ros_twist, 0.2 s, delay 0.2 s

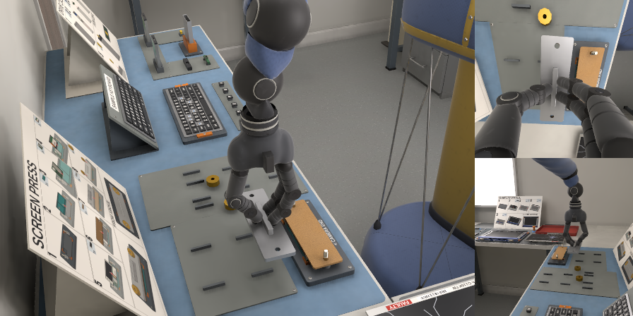R 852 199 92, 1 0 -100, -97 26 -1, 5, tips 0 -13 176, 15 14 178, -15 14 177. Camera 1212 802 703, -38 -73 -57, -86 50 -7

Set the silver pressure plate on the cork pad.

twist: {linear: {x: -0.131, y: 0.046, z: -0.028}, angular: {x: 0.00, y: 0.00, z: 0.04}}
gripper: {position: 0.000}
thumb: {thumb_x: 0.000, thumb_y: 0.000, thumb_z: 0.000}
index: {index_x: 0.000, index_y: 0.000, index_z: 0.000}
middle: {middle_x: 0.000, middle_y: 0.000, middle_z: 0.000}
